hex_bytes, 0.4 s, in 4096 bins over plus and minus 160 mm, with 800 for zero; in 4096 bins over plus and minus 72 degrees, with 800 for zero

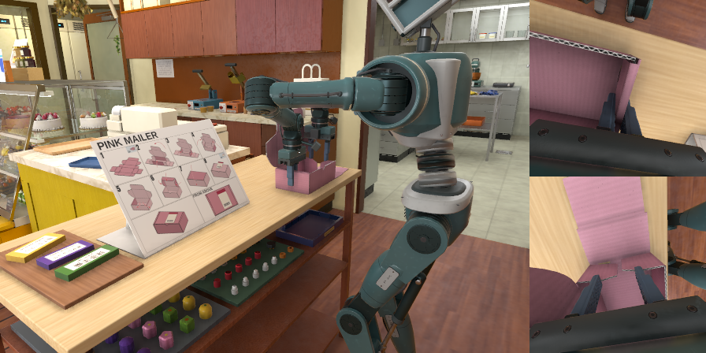R 205 347 1395, -1 100 0, 83 1 -56, 53. L 89 394 1224, 0 100 0, -58 0 -82, 9. Base. Camera 430, -1 29 96, 100 2 0

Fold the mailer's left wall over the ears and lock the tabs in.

8008008008008008008077FB80195F802802804F25800800800
